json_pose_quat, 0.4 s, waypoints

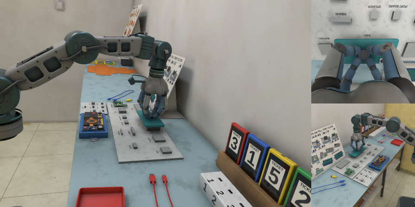R 695 -170 63, -2 1 -100, 91 42 -2, 26, tips 0 -22 158, 25 0 158, 0 23 158, -21 0 157. Camera 178 -834 389, 60 74 -31, 80 -60 11
{"arm": {"position": [0.695, -0.170, 0.063], "rotation": [0.012, -0.539, -0.842, 0.002], "gripper": 0.026, "thumb": [0.000, -0.022, 0.158], "index": [0.025, 0.000, 0.158], "middle": [0.000, 0.023, 0.158], "ring": [-0.021, 0.000, 0.157]}}

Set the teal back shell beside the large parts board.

{"arm": {"position": [0.699, -0.172, 0.046], "rotation": [0.006, -0.539, -0.842, 0.000], "gripper": 0.012, "thumb": [0.000, -0.014, 0.154], "index": [0.012, 0.000, 0.152], "middle": [0.000, 0.010, 0.152], "ring": [-0.012, 0.000, 0.152]}}
